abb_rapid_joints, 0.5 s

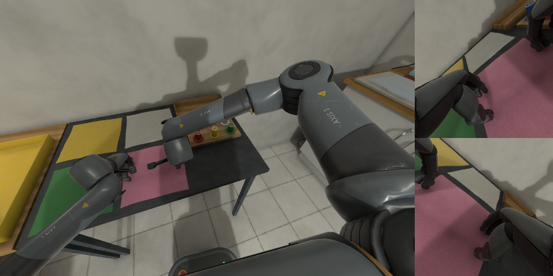R joints 91 36 -99 101 -130 62 -84, 505 37 7, 0 0 -100, 100 8 0, 40, tips 17 19 124, 26 75 125, 6 75 125, -13 40 67. L joints 2 54 -31 131 16 -74 57, 486 228 11, 0 1 -100, -100 -7 0, 40, tips 16 -19 123, 26 -75 125, 6 -75 125, -13 -40 67. Torso joints 616. Base. Head -12 48. Camera 127 -16 553, 65 -14 -74, -21 -98 0
T_ROB_R: MoveAbsJ [91.1,36.0,-98.8,101.0,-129.9,62.0,-83.7], vmax, fine, tool0;
T_ROB_R: g_MoveTo 39.5;
T_ROB_R: Set_thumb [16.6,18.8,123.6];
T_ROB_R: Set_index [26.1,74.6,124.7];
T_ROB_R: Set_middle [5.6,75.0,124.5];
T_ROB_R: Set_ring [-13.1,40.5,66.9];
T_ROB_L: MoveAbsJ [2.5,54.1,-30.6,130.7,15.7,-74.4,56.8], vmax, fine, tool0;
T_ROB_L: g_MoveTo 39.8;
T_ROB_L: Set_thumb [16.4,-18.6,123.4];
T_ROB_L: Set_index [26.1,-74.7,125.0];
T_ROB_L: Set_middle [5.6,-75.1,124.7];
T_ROB_L: Set_ring [-13.1,-40.2,66.6];
Set_torso [616.2];
Set_base [0.0,0.0,0.0];
Set_head [-11.9,48.1];

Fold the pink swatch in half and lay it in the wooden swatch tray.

T_ROB_R: MoveAbsJ [90.8,35.6,-99.0,100.5,-130.0,61.9,-83.6], vmax, fine, tool0;
T_ROB_R: g_MoveTo 39.7;
T_ROB_R: Set_thumb [16.7,18.7,123.6];
T_ROB_R: Set_index [26.2,74.7,124.7];
T_ROB_R: Set_middle [5.6,75.5,124.3];
T_ROB_R: Set_ring [-13.1,40.7,66.5];
T_ROB_L: MoveAbsJ [2.3,53.8,-30.9,130.2,15.2,-73.9,56.8], vmax, fine, tool0;
T_ROB_L: g_MoveTo 40.0;
T_ROB_L: Set_thumb [16.5,-18.4,123.5];
T_ROB_L: Set_index [25.7,-74.7,125.0];
T_ROB_L: Set_middle [5.6,-75.4,124.2];
T_ROB_L: Set_ring [-13.1,-40.2,66.0];
Set_head [-11.8,48.1];
